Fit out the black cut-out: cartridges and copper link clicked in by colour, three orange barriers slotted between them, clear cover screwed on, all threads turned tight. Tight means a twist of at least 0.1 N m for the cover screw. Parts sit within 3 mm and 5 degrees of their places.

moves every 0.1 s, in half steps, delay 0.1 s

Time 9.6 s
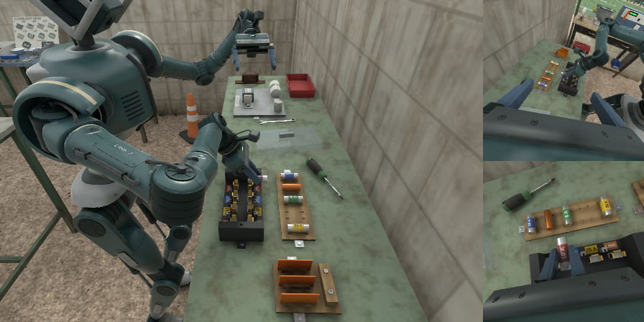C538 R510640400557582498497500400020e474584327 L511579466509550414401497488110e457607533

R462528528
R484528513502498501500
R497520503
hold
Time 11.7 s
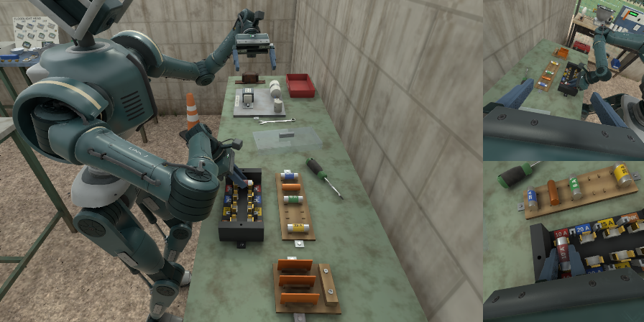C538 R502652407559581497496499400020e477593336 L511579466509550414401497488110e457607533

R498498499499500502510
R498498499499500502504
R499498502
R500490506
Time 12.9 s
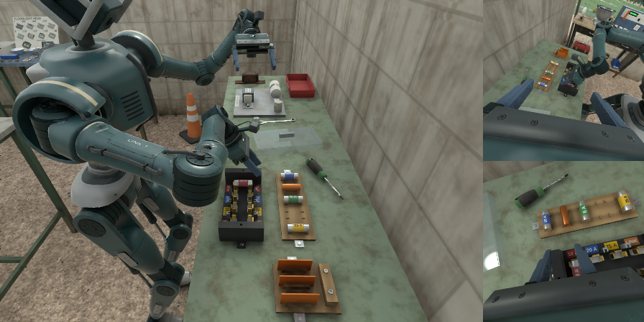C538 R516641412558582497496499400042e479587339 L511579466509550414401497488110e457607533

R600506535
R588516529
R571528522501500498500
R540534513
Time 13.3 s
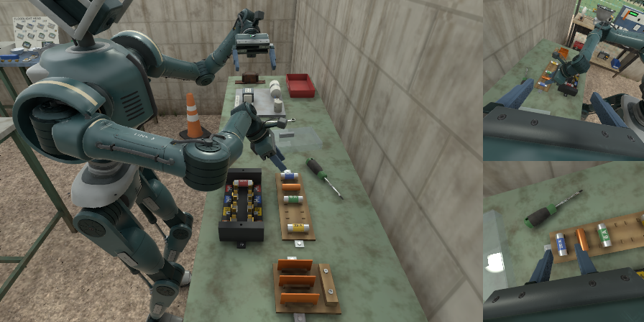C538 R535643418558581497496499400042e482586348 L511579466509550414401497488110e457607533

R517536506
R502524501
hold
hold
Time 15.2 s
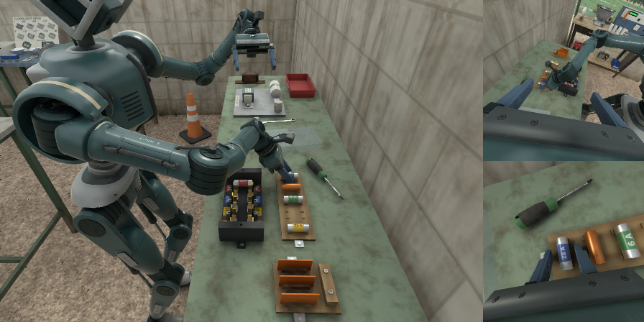C538 R541656420559581498497500400042e482594353 L511579466509550414401497488110e457607533

R500500500500500500460
hold
hold
hold
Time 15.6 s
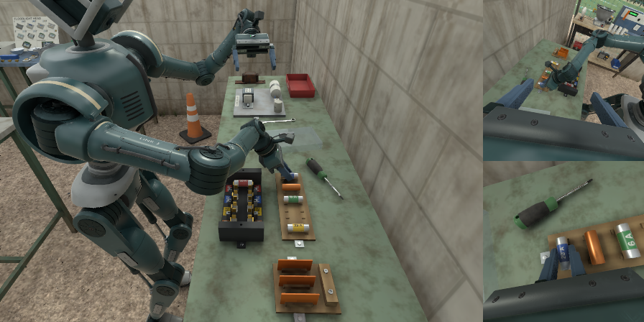C538 R541656420559581498497500400021e482594353 L511579466509550414401497488110e457607533

hold
R500492500
R501480498
R501462498
R497446497
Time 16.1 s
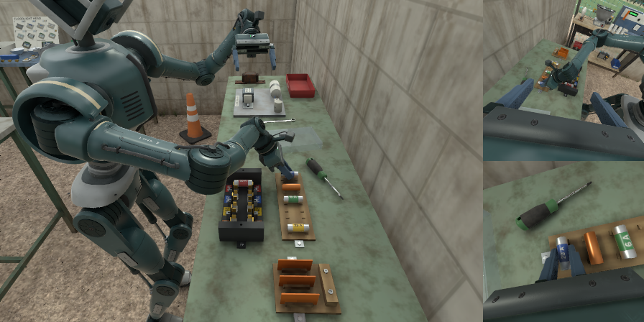C538 R541653420559581498497499400020e482593353 L511579466509550414401497488110e457607533

R481434489e503462475
R460434474e497460456
R436456459e490472443
R419484448498502499500
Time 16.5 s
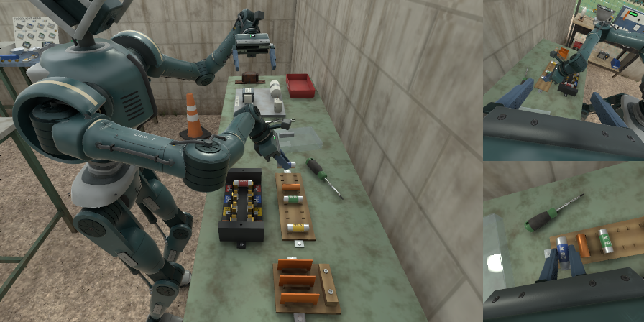C538 R535641416559581498497500400020e482586348 L511579466509550414401497488110e457607533

R410500443
R410502443
R410500443
R412502443
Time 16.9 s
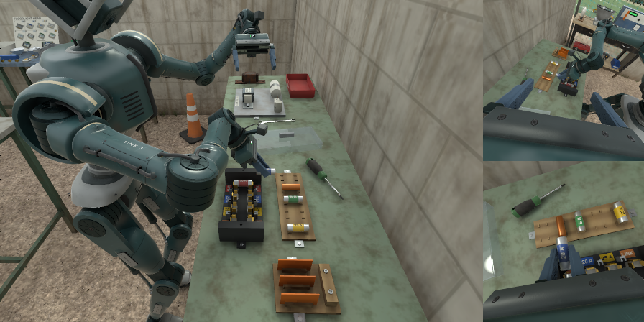C538 R517640405560580497497499400020e478585334 L511579466509550414401497488110e457607533

R421512449e470504448
R436524459e475508463
R462530477
R483532489
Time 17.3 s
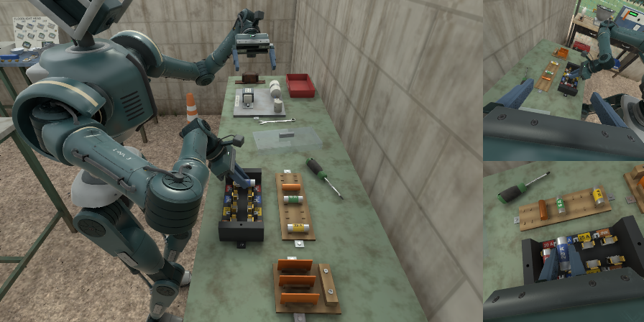C538 R502643395559580497497499400020e472586324 L511579466509550414401497488110e457607533

R494522498
R498508499502500501500
hold
hold
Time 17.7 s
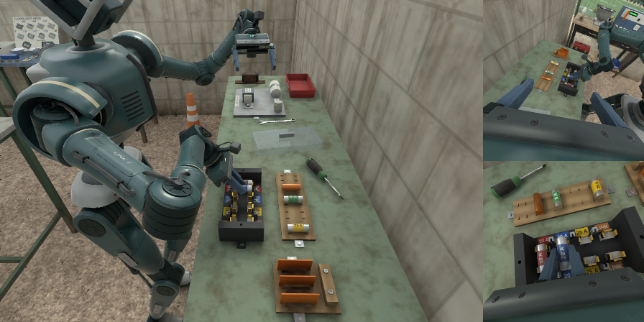C538 R501646395559581497496499400020e471589323 L511579466509550414401497488110e457607533

hold
R502510501
R502520501
R500528500
R499530502
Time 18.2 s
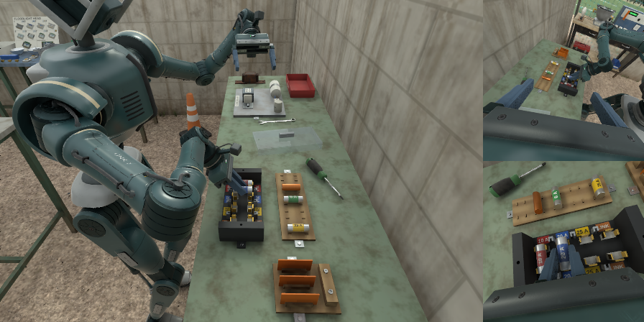C538 R501648395559581497496500400020e470590323 L511579466509550414401497488110e457607533

R502532501
R502536501
R502534501501500503500
R500522500
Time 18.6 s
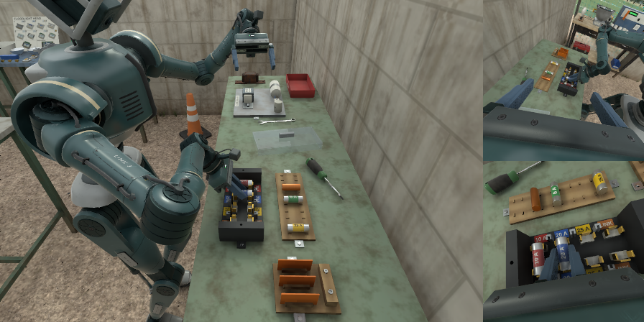C538 R501652395561579497496499400021e470593323 L510579466509550414401497488110e457607533

R500510500
R499500502e503492499
R499496502
hold
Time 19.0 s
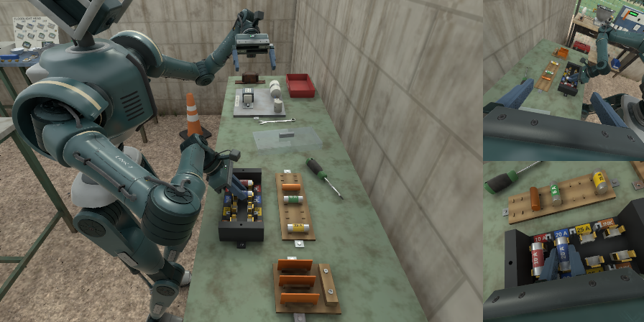C538 R501652395561579498496500400020e470593323 L511579466509550414401497488110e457607533

hold
R499496502499500502510
R499496502499500502504
R498498499
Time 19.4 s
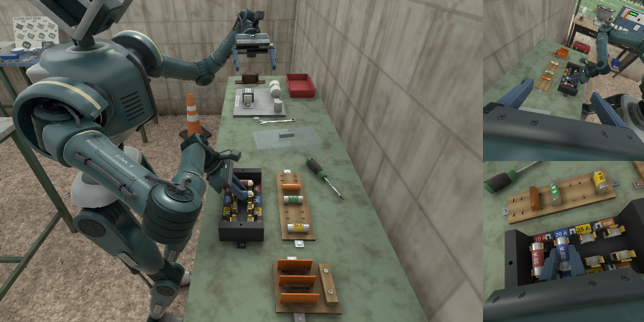C538 R501652395560580498496500400025e470592323 L511579466509550414401497488110e457607533

R499494497
R501482498
R500464500
R503450497500500500518
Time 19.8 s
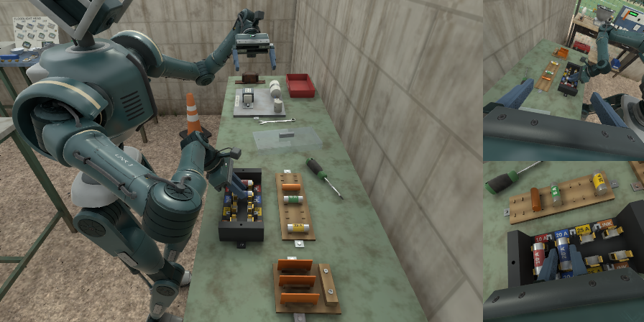C538 R501650395560580498496500400024e470591323 L511579466509550414401497488110e457607533

R526454478
R550468457
R569486443499500502500e470468455
R575496438e470476461
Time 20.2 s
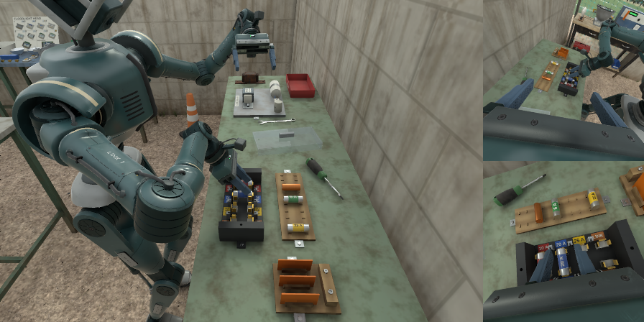C538 R506641391559580498496500400042e468585318 L511579466509550414401497488110e457607533

R577502437501500503500e470482465
R576502435e473486470
R576502435499500502500
R575504436
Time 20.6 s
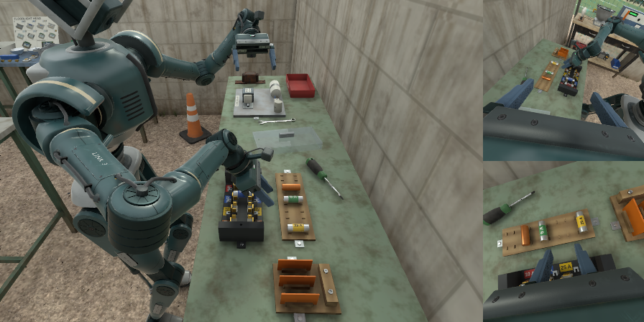C538 R522641378558581498496500400042e462581311 L511579466509550414401497488110e457607533

R563514447
R549528456
R528534476
R512530492500500500500
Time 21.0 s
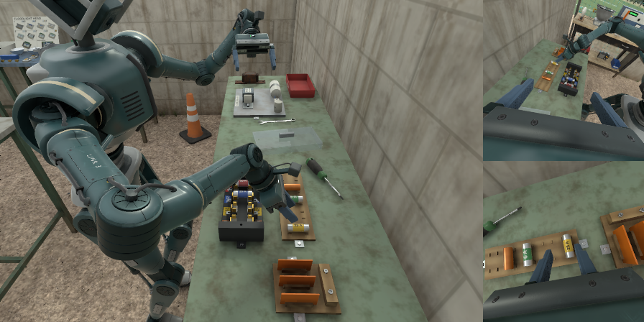C538 R535644366557582498497499400042e460581309 L511579466509550414401497488110e457607533

R500518500
R500506500
hold
hold
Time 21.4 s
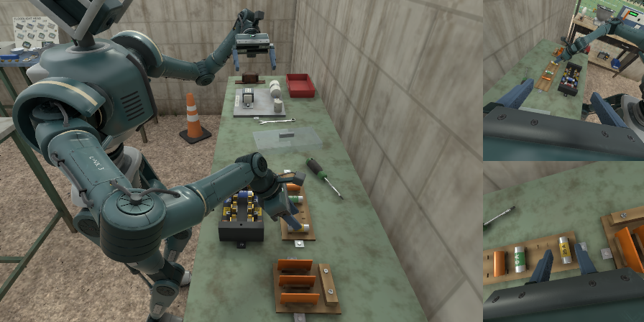C538 R537648365557582498497499400042e460583309 L511579466509550414401497488110e457607533

hold
R508516501
R515532499
R513542499
R504536500e507510509
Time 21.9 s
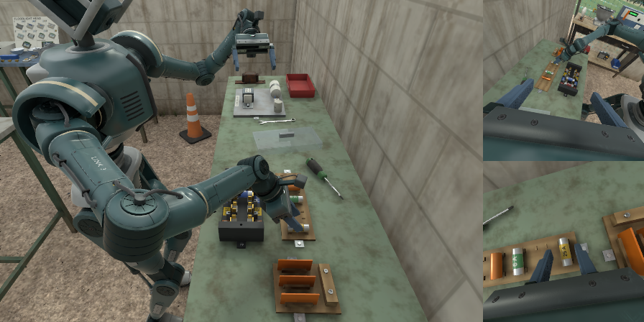C538 R538651365557582498497499400042e461585311 L511579466509550414401497488110e457607533

R498524499
hold
R500502500
R500500500500502500460
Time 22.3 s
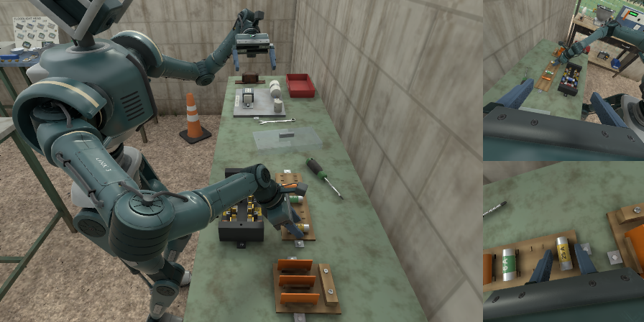C538 R539656365557582498497499400042e462586312 L511579466509550414401497488110e457607533

R500500500500502500460
R500500500500500500461
hold
R500500500
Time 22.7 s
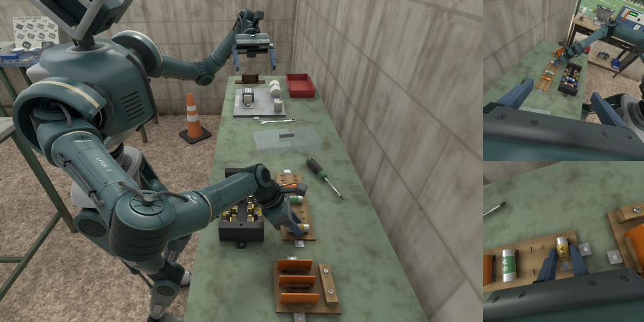C538 R539656365557582497496499400021e462586312 L511579466509550414401497488110e457607533

hold
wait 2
R500492500
R500480500
R502462501
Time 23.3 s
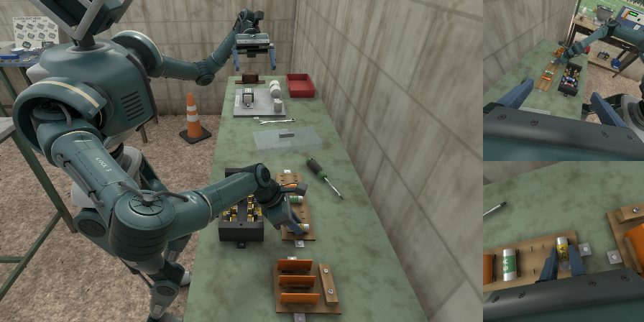C538 R539655365557582497496499400020e462586312 L511579466509550414401497488110e457607533

R497446503
R474434512
R447434523
R420456536e488480487
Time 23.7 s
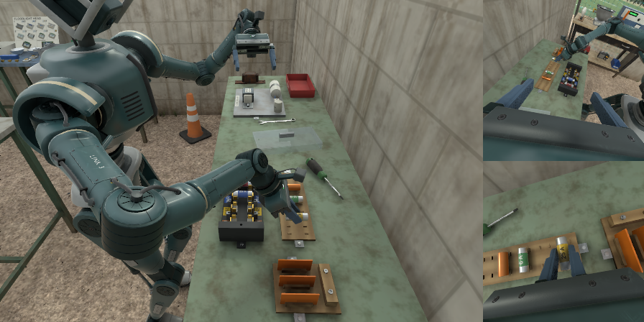C538 R535644366557582497496499400020e461582310 L511579466509550414401497488110e457607533

R402482544e492492493
R394498548e497502497
R395502546
R402510544
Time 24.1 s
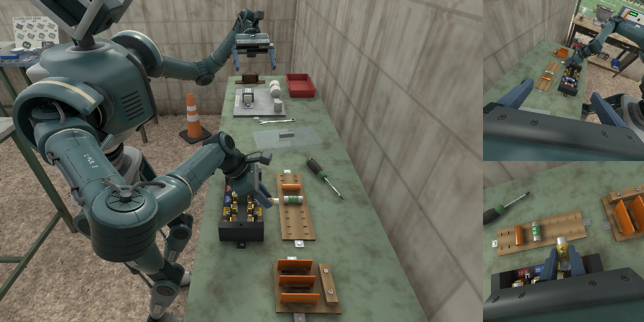C538 R516640375558582497496499400020e459580308 L511579466509550414401497488110e457607533

R416516541502500501500
R444528528
R474532512
R493524502
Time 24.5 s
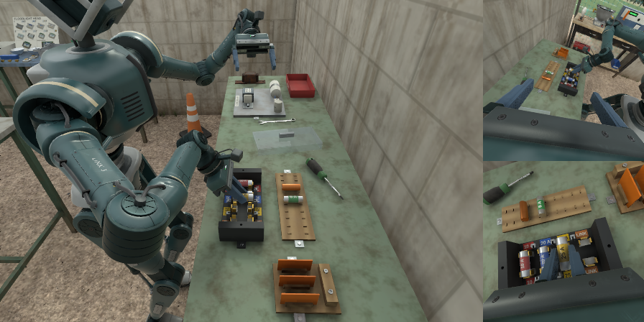C538 R501644382558582498496500400020e461585310 L511579466509550414401497488110e457607533

R498510499
R500502500
hold
hold
R502510501
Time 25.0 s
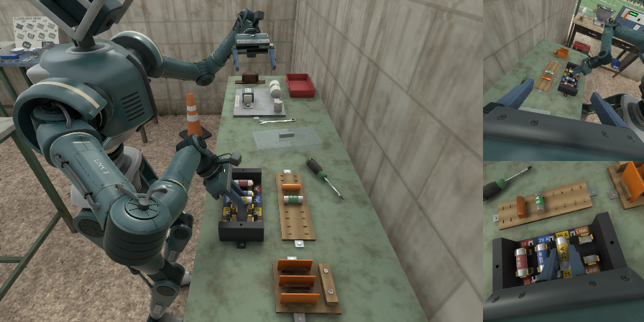C538 R500646382557582498496500400020e461587310 L511579466509550414401497488110e457607533

R502522501498498499500e504504506
R502530501
R500530500
R500532500
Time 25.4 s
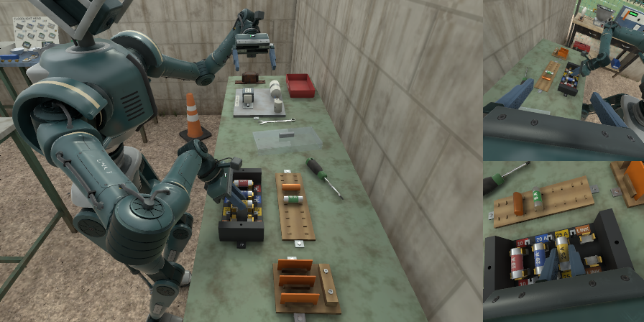C538 R501651382558582497497499400020e461588311 L511579466509550414401497488110e457607533

R500538500
R500536500
R500524500500500504500
R500512500
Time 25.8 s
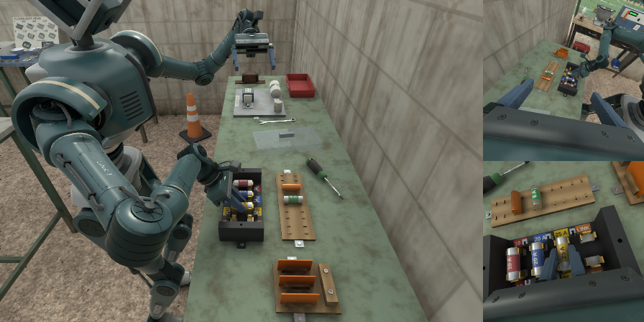C538 R501652382559581497497499400020e461590312 L510579466509550414401497488110e457607533

R498500499
R498498499
hold
hold
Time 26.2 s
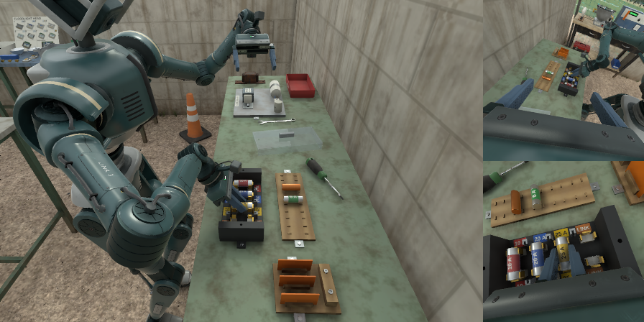C538 R501652382558581497497499400020e461590311 L511579466509550414401497488110e457607533

hold
R499498502499500502510
R497498501499500502504
hold
R500500500
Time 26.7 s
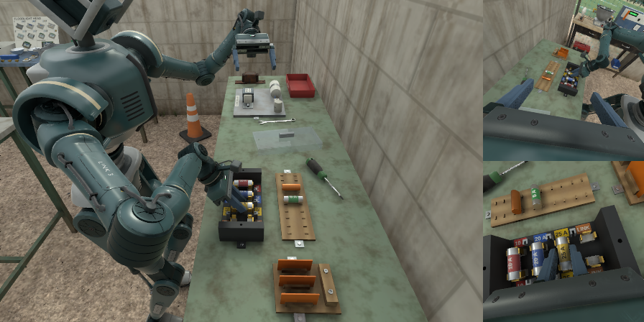C538 R501652382558581497497499400024e461590312 L511579466509550414401497488110e457607533

hold
R500492500
R500480500
R501462498
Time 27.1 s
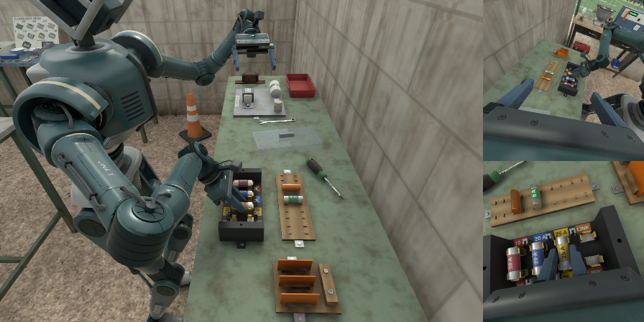C538 R501652382558582497497499400024e461589312 L511579466509550414401497488110e457607533

R507452503500500500518e506470500
R535454520e525470520
R567466542e543482544
R588486557e552494560
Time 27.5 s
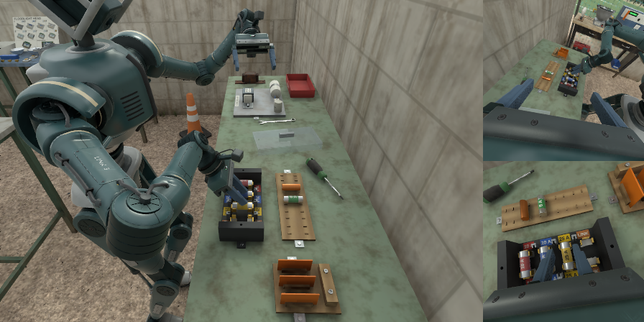C538 R503643384558582497497499400040e463584312 L511579466509550414401497488110e457607533

R595498559e553496569
R599502561499500497500
R599502561
R590512557 L500500500
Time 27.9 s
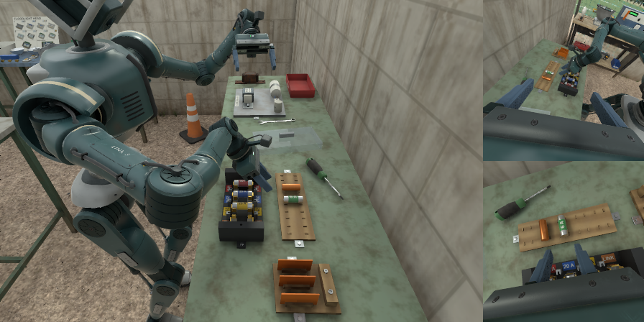C538 R523641396558582497496499400042e474583326 L511579466509550414401497488110e457607533

R574524547
R546534530
R521536512
R504526501
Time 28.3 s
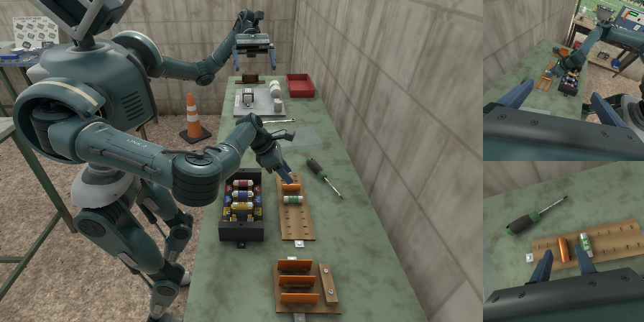C538 R538645406558582497496499400042e479586339 L511579466509550414401497488110e457607533

hold
hold
hold
hold
R506516500
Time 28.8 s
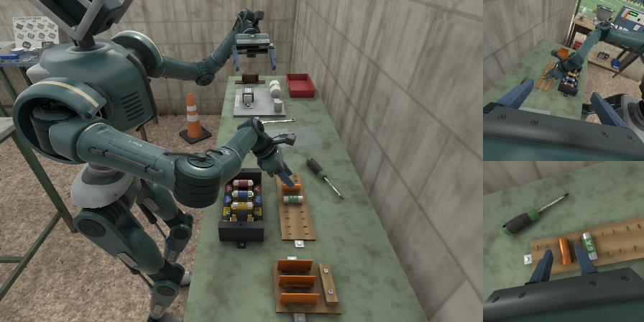C538 R538648406558581497497499400042e479588339 L511579466509550414401497488110e457607533

R513532500502500501500
R510540502
R504536501e499514508
R499522502e502502507
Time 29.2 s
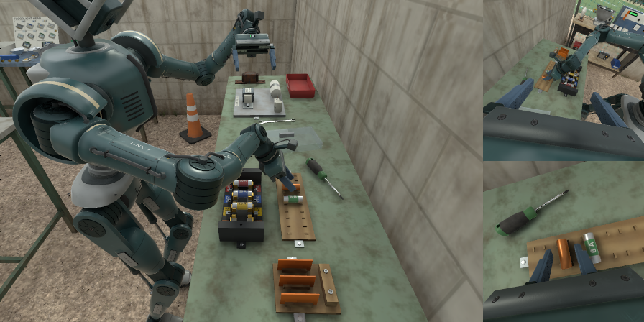C538 R540653406558582497496500400042e479591340 L511579466509550414401497488110e457607533

R500508500e501500503
hold
R500500500500500500460
R500500500500500500460
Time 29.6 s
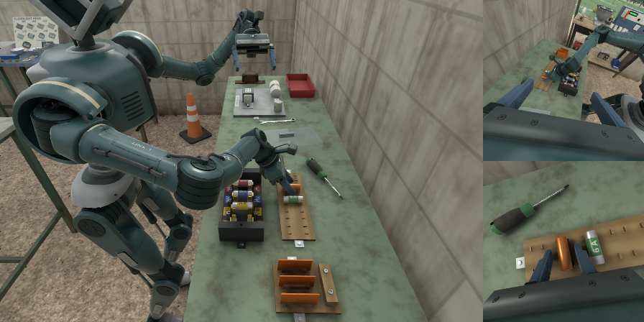C538 R540656406558581498496500400042e479592341 L511579466509550414401497488110e457607533

R500500500500500500460
R500500500500500500467
hold
hold
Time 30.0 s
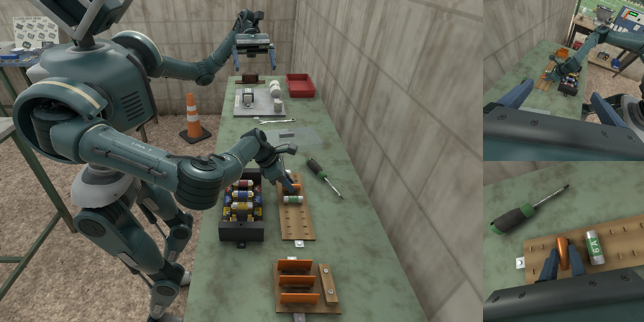C538 R540656406558581498497500400021e479592341 L511579466509550414401497488110e457607533

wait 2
R500492500
R500482500
R501462498
R498448495
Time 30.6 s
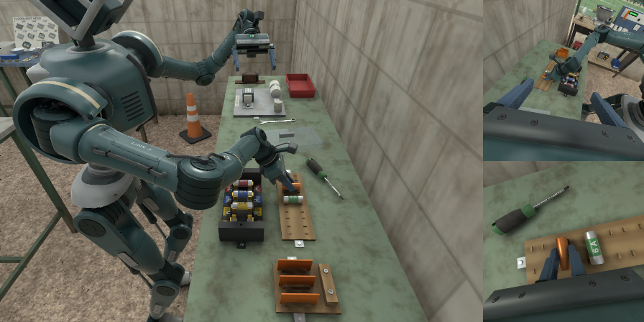C538 R540655406558581498497500400020e479591341 L511579466509550414401497488110e457607533

R479434481
R457434462
R437454440
R423484426e458484420
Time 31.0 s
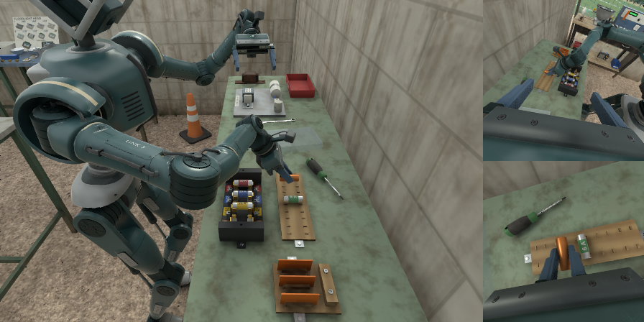C538 R536642402558581498497500400020e478585334 L511579466509550414401497488110e457607533

R414500421e447488414
R414502423
R412500422
R414502423
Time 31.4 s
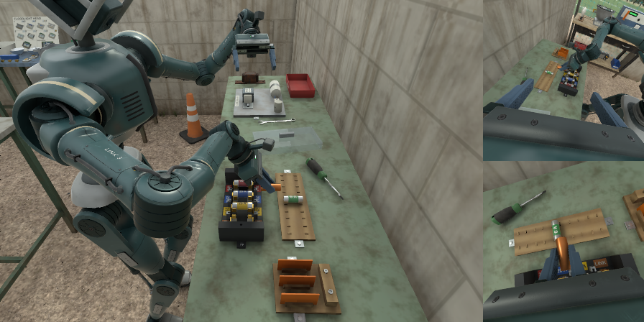C538 R519640387559581498497500400020e468582317 L511579466509550414401497488110e457607533

R421510427
R431518438
R455528460e454504470
R479532481
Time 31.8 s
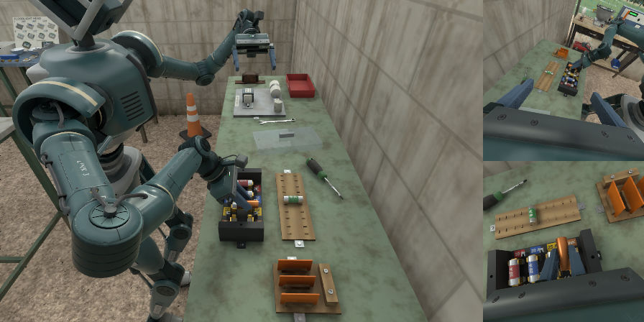C538 R503642372558581498497500400020e452583302 L511579466509550414401497488110e457607533

R496524494
hold
hold
hold
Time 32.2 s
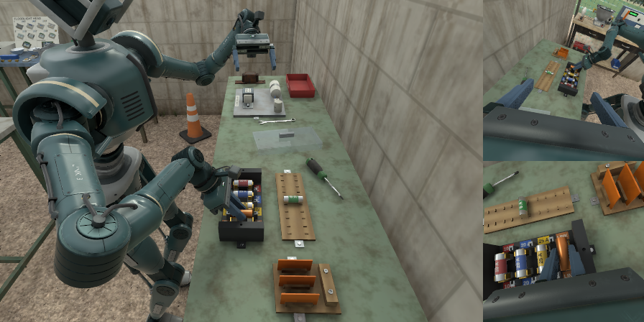C538 R501646369558581497497499400020e449584301 L511579466509550414401497488110e457607533

hold
R499510502499500497500
R499520502
R499528502
R502528501
